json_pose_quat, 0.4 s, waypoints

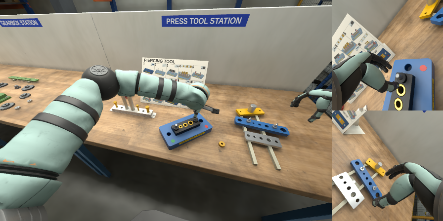R 560 -383 209, 0 0 -100, 99 15 0, 65, tips 13 0 104, 20 79 105, 6 78 105. L 575 -11 106, 1 0 -100, -100 5 -1, 36, tips 13 -15 104, 20 -64 106, 5 -63 105. Base. Camera 143 19 518, 70 20 -68, 24 -97 -3
{"right": {"position": [0.560, -0.383, 0.209], "rotation": [0.002, -0.652, -0.758, 0.001], "gripper": 0.065, "thumb": [0.013, 0.000, 0.104], "index": [0.020, 0.079, 0.105], "middle": [0.006, 0.078, 0.105]}, "left": {"position": [0.575, -0.011, 0.106], "rotation": [0.006, -0.690, 0.724, -0.004], "gripper": 0.036, "thumb": [0.013, -0.015, 0.104], "index": [0.020, -0.064, 0.106], "middle": [0.005, -0.063, 0.105]}, "base": [0.000, 0.000, 0.000]}

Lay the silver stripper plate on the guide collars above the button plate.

{"right": {"position": [0.558, -0.334, 0.072], "rotation": [0.001, -0.733, -0.680, -0.001]}, "left": {"position": [0.562, 0.117, 0.189], "rotation": [0.005, -0.661, 0.750, -0.002]}}
